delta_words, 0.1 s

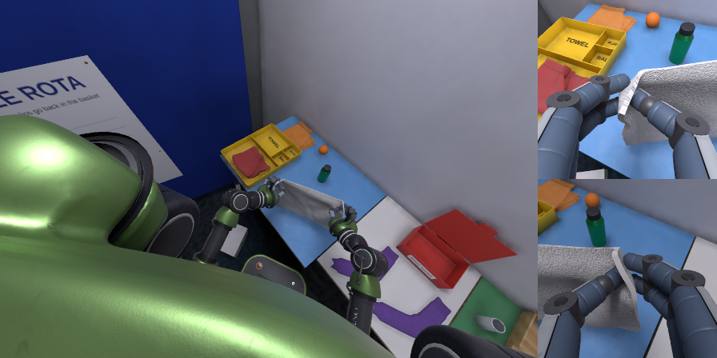R 290 665 247, 36 52 77, 93 -13 -35, 0, tips 0 -8 145, 12 4 147, -12 5 148. L 38 666 361, 38 52 76, 84 15 -52, 0, tips 0 6 145, 12 -6 147, -12 -7 143. Base. Camera 934, 0 87 50, 100 0 0

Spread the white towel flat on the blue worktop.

R left 8 down 8 near 26 tipnear 1 open 1t500523486i500482490m500479489 L left 12 down 8 near 25 tipnear 1 ccw 2 tipleft 1t500482490i500519490m500510496 B500500500
